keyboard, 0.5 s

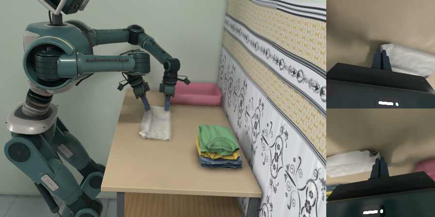R -38 602 1542, 42 91 4, -4 -2 100, 2. L 53 600 1542, -5 100 1, 4 2 -100, 4. Base. Camera 646, 2 37 93, 100 -6 0

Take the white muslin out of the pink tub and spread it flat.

R> r16 s7 i3 l1 x1 L> d1 r12 s6 i1 z2
